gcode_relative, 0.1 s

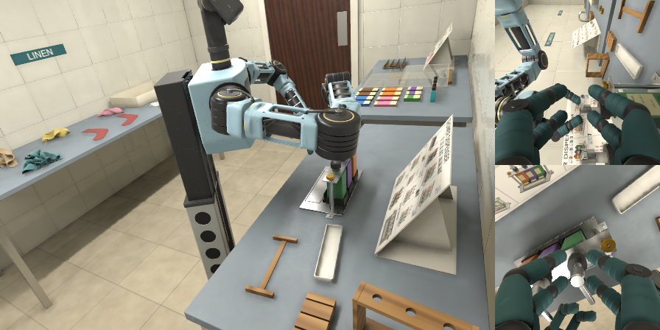R 383 -86 208, -1 -1 -100, -86 -52 1, 22, tips 19 -20 130, 19 18 130, -19 19 130, -19 -20 130. L 324 -1 206, -5 -100 0, 1 0 -100, 24, tips 19 20 131, 19 -20 130, -19 -20 131, -19 20 131. Base. Camera 153 -1004 686, -7 89 -46, 99 -1 -17

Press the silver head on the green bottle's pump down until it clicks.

T1 G91 G1 X-0.1 Y0.4 Z-0.5 A0.0 B0.0 C0.0 S10.6
T2 G91 G1 X0.0 Y0.0 Z0.0 A0.0 B0.0 C0.0 S23.6
